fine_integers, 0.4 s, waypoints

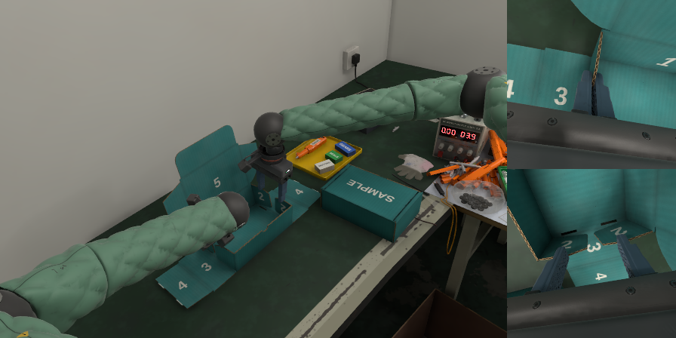R 836 -212 839, 10 1 -99, 99 10 10, 66. L 844 9 804, 58 4 -82, 6 -100 0, 3. Base. Camera 158 338 1557, 65 -48 -59, -65 -76 -10
83646,-21192,83875,20588,22802,1156,6579,84420,899,80436,-29732,-883,-9428,276,0,0,0

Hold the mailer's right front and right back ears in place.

84684,-21061,82733,21021,23292,4,6582,84473,842,80155,-29769,-804,-9405,508,6,-7,0
